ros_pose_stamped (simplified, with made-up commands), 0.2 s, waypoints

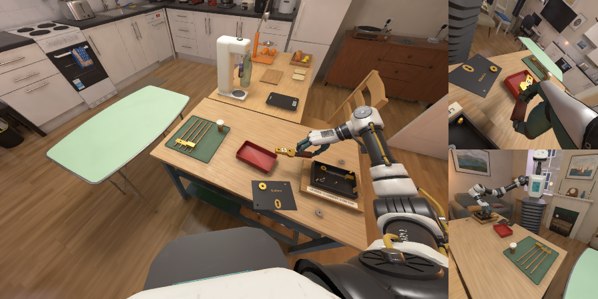R 443 -441 887, 4 12 -99, 30 95 12, 44, tips 15 19 124, 24 78 126, 7 78 125, -10 43 56, -22 42 51. Base. Head -8 49. Camera 92 -16 1425, 61 -8 -79, -13 -99 0
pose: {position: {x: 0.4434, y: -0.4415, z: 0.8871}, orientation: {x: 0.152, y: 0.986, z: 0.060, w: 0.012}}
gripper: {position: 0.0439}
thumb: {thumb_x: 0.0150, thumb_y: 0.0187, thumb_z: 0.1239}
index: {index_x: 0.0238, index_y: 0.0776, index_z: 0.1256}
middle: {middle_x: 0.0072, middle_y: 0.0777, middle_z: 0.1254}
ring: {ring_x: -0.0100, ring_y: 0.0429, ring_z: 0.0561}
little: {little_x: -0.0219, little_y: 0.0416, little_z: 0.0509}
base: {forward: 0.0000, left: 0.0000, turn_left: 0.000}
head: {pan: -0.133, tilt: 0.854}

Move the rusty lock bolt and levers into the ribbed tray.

pose: {position: {x: 0.4428, y: -0.4418, z: 0.8890}, orientation: {x: 0.152, y: 0.986, z: 0.066, w: 0.013}}
gripper: {position: 0.0289}
thumb: {thumb_x: 0.0180, thumb_y: 0.0547, thumb_z: 0.1120}
index: {index_x: 0.0217, index_y: 0.0571, index_z: 0.1210}
middle: {middle_x: 0.0063, middle_y: 0.0572, middle_z: 0.1179}
ring: {ring_x: -0.0101, ring_y: 0.0432, ring_z: 0.0560}
little: {little_x: -0.0214, little_y: 0.0412, little_z: 0.0512}
base: {forward: 0.0019, left: 0.0034, turn_left: 0.007}
